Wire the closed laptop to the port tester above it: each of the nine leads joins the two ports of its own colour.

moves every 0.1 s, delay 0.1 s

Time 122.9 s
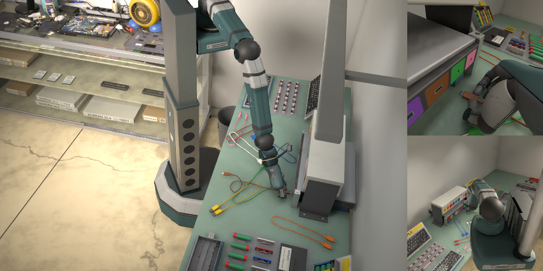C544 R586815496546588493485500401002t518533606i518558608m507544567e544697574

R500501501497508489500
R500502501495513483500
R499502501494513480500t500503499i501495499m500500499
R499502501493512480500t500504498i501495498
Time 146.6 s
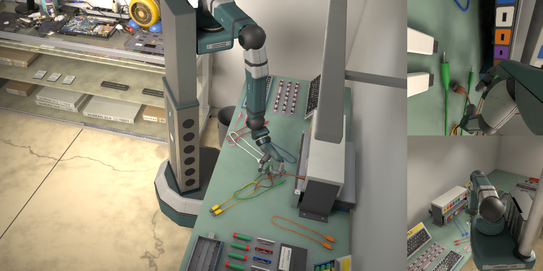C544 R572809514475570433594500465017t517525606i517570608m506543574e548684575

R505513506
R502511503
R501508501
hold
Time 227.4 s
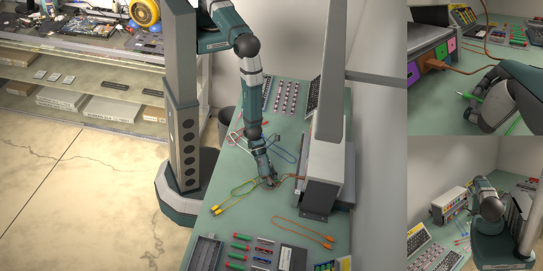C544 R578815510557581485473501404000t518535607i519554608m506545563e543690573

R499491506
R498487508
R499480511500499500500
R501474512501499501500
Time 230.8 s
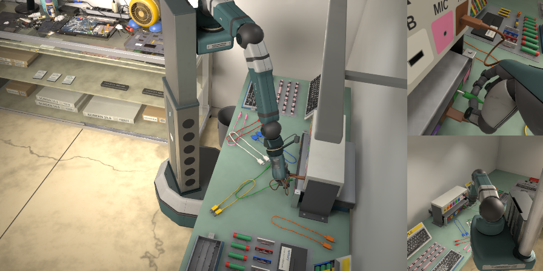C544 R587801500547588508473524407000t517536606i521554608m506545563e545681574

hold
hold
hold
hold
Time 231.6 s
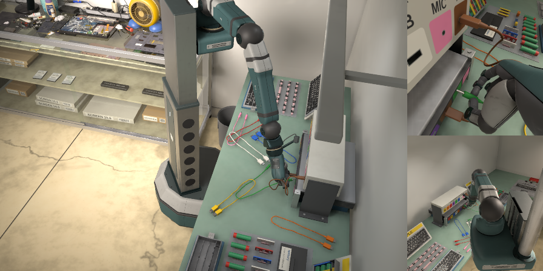C544 R586802500548588508472524407000t518536606i521554608m506545563e545680573

R486509501495503498500t501505498i499495497
R486515502492503496500t500504499i499496498
R487518502489502495500t500504498m500500501
R490520502486502495500i501495497
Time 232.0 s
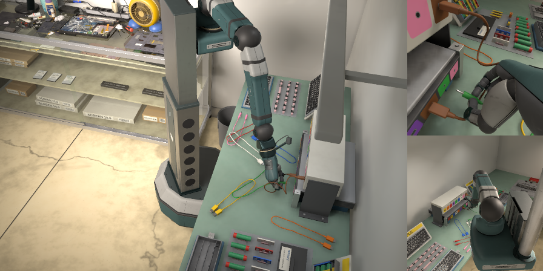C544 R580808500553585494470513406000t518535607i519554609m506545563e542684572

R493519501485502494500
R495516501488501495500t500505498
R498512500492501497500i501494497
R499508500t501506497m500500499
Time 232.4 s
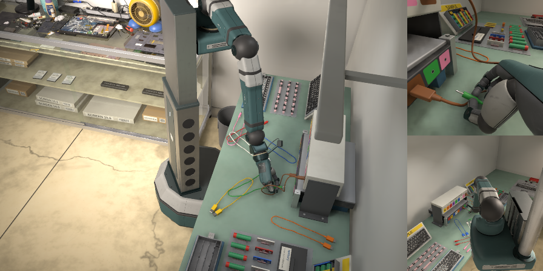C544 R579814500558579481469500405000t518535607i519554609m506545564e541694572

R500506500
R500504500500500500500
R500503501t500507497i501494497
Rt500508496i501493496
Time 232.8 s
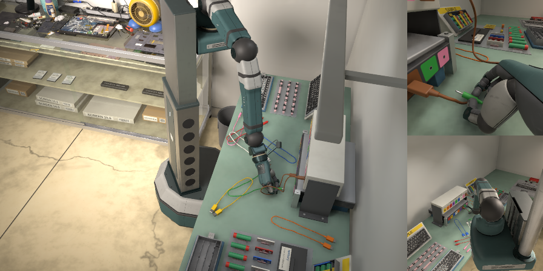C544 R579815500558579481469500405000t518535607i519554608m506545563e541696573

hold
R500503501500501499500
R500503502498504494500
R500503502496507489500
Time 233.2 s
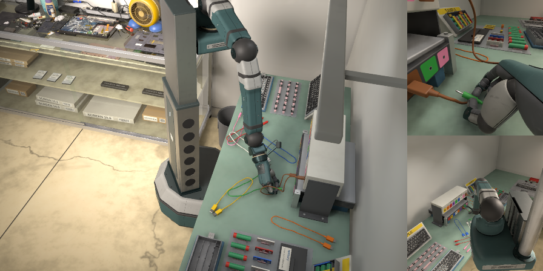C544 R579815500561576478467499406000t518535607i519554608m506545563e541696573

R500503502494508486500
R500504502494507486500
R500503501497505491500
R500503501499502496500
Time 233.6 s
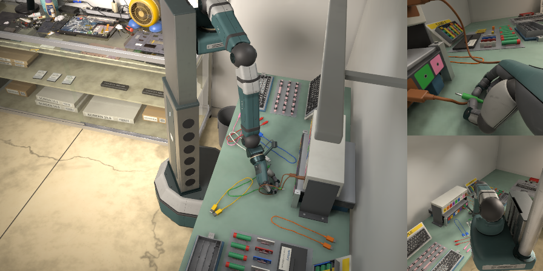C544 R579814499571563467458500409000t518535607i519554608m506545563e541702574

hold
hold
hold
hold
R500499501t501509495i502492495
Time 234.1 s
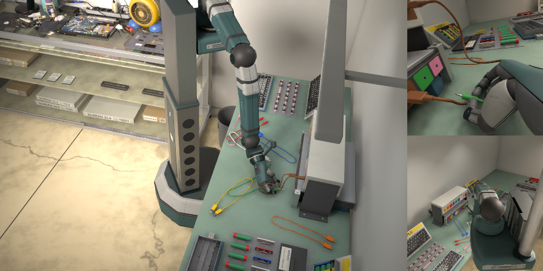C544 R579814499571562466458499409000t518535607i519554608m506545563e541703574

R500495501502500501500t501511494i502490494
R501488500506498505500t501512494
R502483499511496510500
R504481499515494513500i501489493
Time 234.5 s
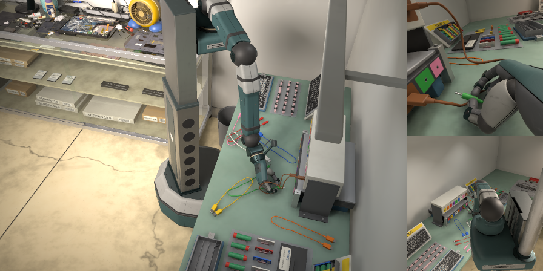C544 R579811500568567471459502409000t518535607i520554609m506545563e541694572

R505482499517492515500
R507483499518490516500
R509483500517490515500
R509485500515491512500
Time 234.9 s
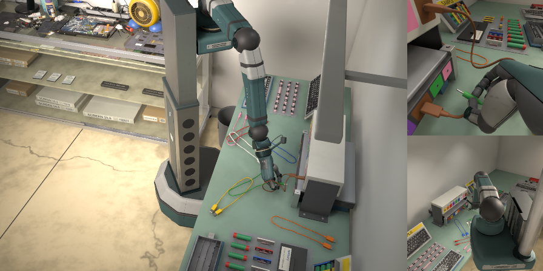C544 R581804500551586501469519407000t518536606i519554609m506545563e543681573

R508489500512493509500
R505494500507496505500
hold
hold
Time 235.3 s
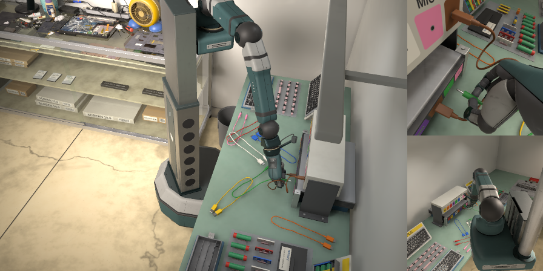C544 R583801501543589514474527407000t518536606i519554609m506545563e544679573

hold
hold
hold
R501500500502499501500
R503500499504498503500
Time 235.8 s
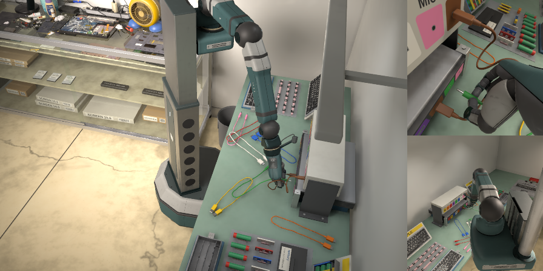C544 R583801501542589515474528407000t518536606i519554609m506545563e544679573

R505500498504497503500
R507500497504497503500
R506499498
R505500499501500500500
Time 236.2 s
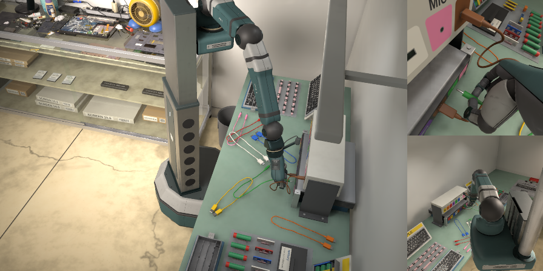C544 R585801500538590521476532408000t518536606i519554609m506545563e545682573

R505500498
R505500498501500500500
hold
hold
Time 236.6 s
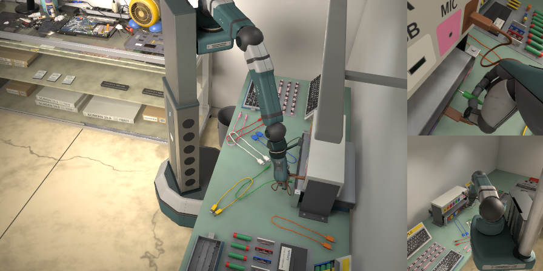C544 R587801500539590522476533409000t518536606i519554609m506545563e545684574

hold
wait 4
R503499500
R504499499
R504499499
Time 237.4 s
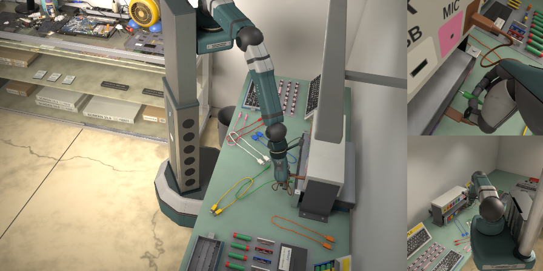C544 R587801500539590522476533409000t518536606i519554609m506545563e545684574

hold
hold
hold
hold
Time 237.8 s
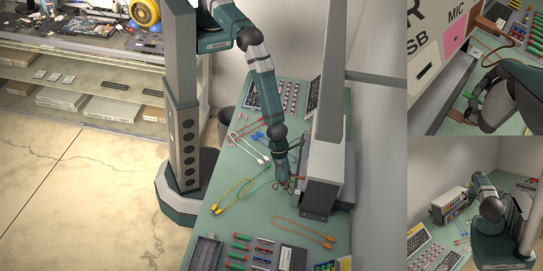C544 R588801500539590522476533409000t518536606i519554609m506545563e546684574

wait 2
R503500500t502517490i504484489m500500501
R504500499t503523484i505478482
R506499498t503524484
R507499498500500500500m500500499
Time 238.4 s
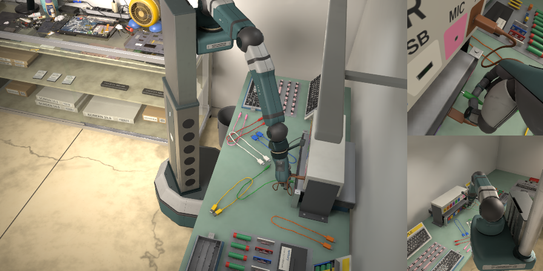C544 R588801500539589522476533409000t517536606i519554609m506545564e546685574

R508499498
R508498498t505524483i506477481
R509498497500499500500
R509499497
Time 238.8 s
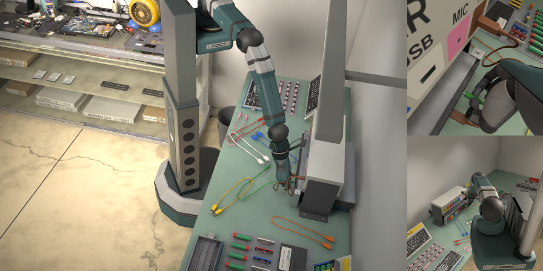C544 R590801499539589523476534409000t516537606i519554609m506545563e546686574

R508499498
R506499498
hold
hold
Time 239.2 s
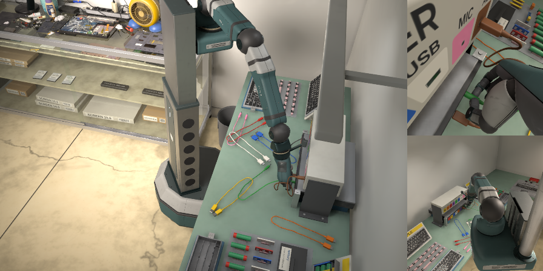C544 R590801499539589523476534409000t516537606i519554609m506545563e546686574

R505499498t505521486i505479484m500500501
R504499499499500500500t503511493i502490491m500499505
R502499499t502498499i500505498m500499509
R500499500500500500500t501492501i498510499m500500506
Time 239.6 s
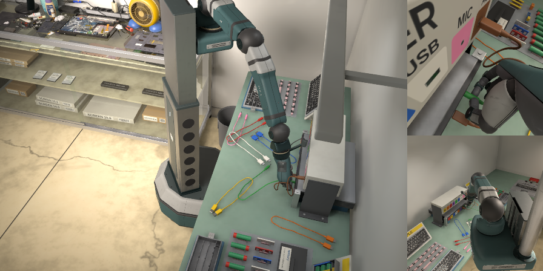C544 R590801499539589523476534409000t516537605i521556608m506543568e546686574

R498498500t502491502i496510499m500500506
R494498501500501500500m500500504
R491493499t500498500i499502500
R489487499500502500500
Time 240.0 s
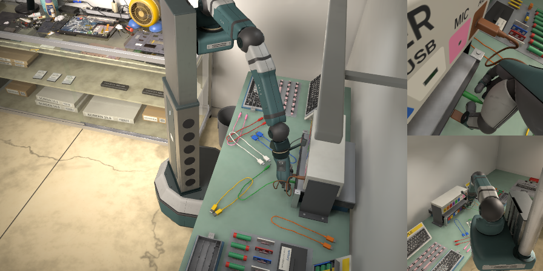C544 R588800499539589522475534409011t518528607i517566607m506543574e546683574

R486481499500502500500
R484475500500502500500
R482470502499500501500
R479465504498498502500
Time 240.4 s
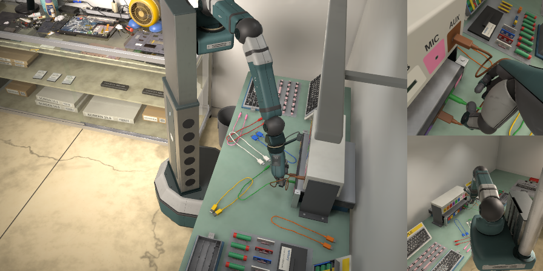C544 R580788499539590520473532409011t518529607i517565608m506543574e542671573

R473460507497494504500
R470457510495490505500
R471459514493484508500
R476464517491479510500
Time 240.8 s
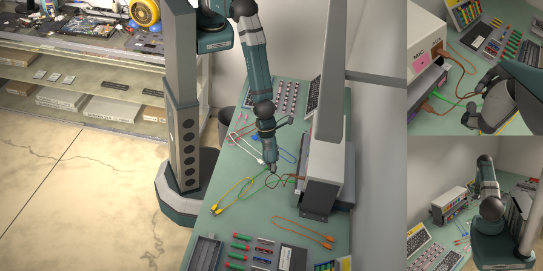C544 R568771504528595517488521403011t518529607i517565608m506543574e536651577

R487476519490475512500
R496488520489472513500
R502496520489471514500
R505499520489471514500
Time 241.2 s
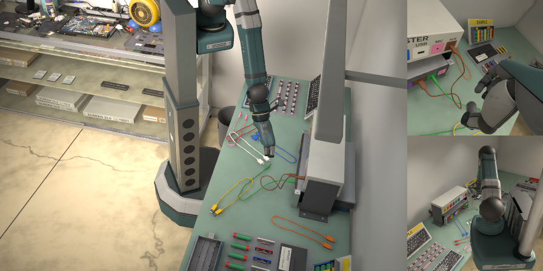C544 R565766511507599509521507402011t518529607i517565608m506543574e535640583

R506502521489472514500
R506505521488473514500
R505514520488473514500
R505526518488475514500
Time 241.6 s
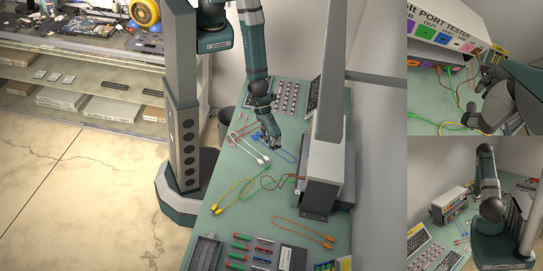C544 R566768519486598489557499418011t518529607i517565608m506543574e538639585

R503541511490481511500
R502553505493487508500
R502558502495491506500
R501556501496493505500
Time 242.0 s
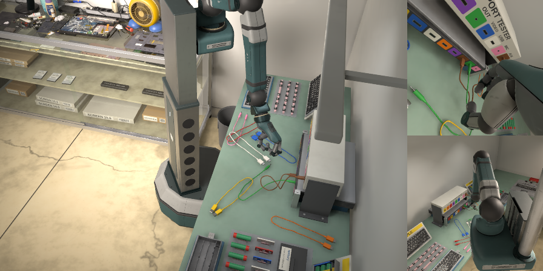C544 R566789521477594474574499433011t518529607i517565608m506543574e543655578

R501548502496494504500
R501537502497495503500
R501521501
hold
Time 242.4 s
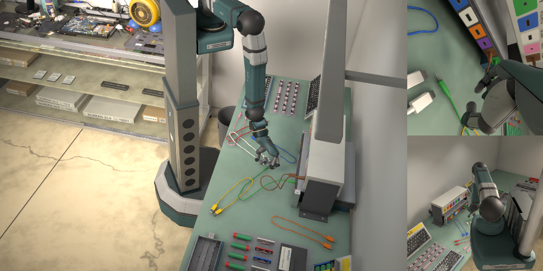C544 R566805521475591468579501439011t518529607i517565608m506543574e545670575

hold
hold
R503506506499498500500
R507514510498496501500
R507519511498496501500
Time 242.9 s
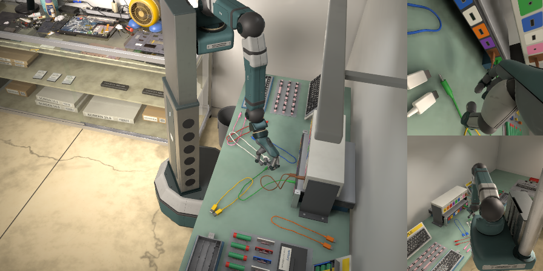C544 R567807523475591467580500440011t518529607i517565608m506543574e546673575

R506520509499497501500
R505516506
R504510504500499500500
R504504504499499500500
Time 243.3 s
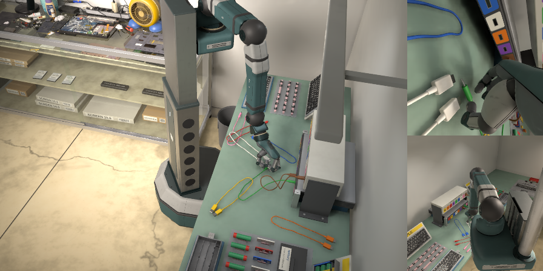C544 R570814526476590465582500443011t518529607i517565608m506543574e548679575

R504502505
R503501503500499500500
hold
Ri500499500
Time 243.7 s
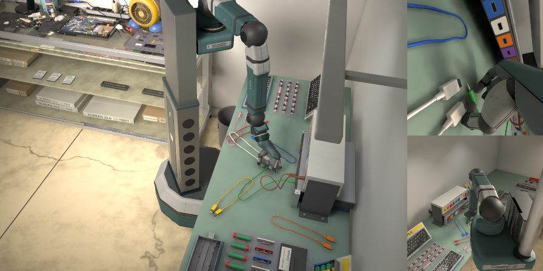C544 R571815527476590464583500444010t517529607i517565607m506543574e549679576

R500500500
Rt501505500i501495501
hold
Rt500504500i500495500
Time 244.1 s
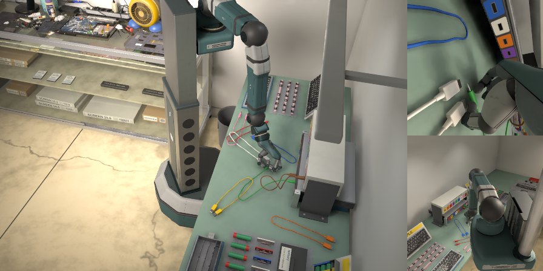C544 R571815527476590464583500444005t518532607i518562608m506543574e549679576

Ri500495500
Rt500501500i501495500
Rt500502500i501495500
Rt500503500i501495500
